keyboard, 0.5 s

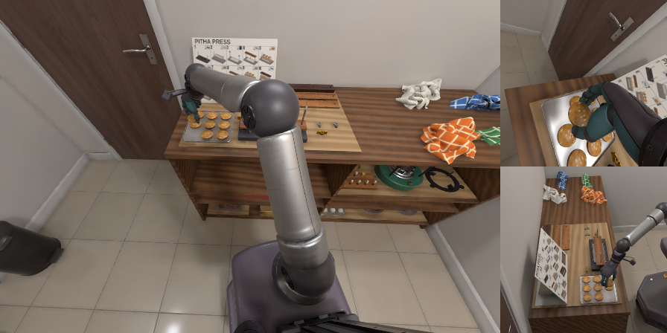R -238 481 633, 0 100 1, -61 0 80, 50, tips 15 13 124, 24 78 126, 6 79 125, -10 41 61, -21 40 55. Base. Camera 599, 0 80 61, 100 0 0

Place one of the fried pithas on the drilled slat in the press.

> d69 r87 w22 x15
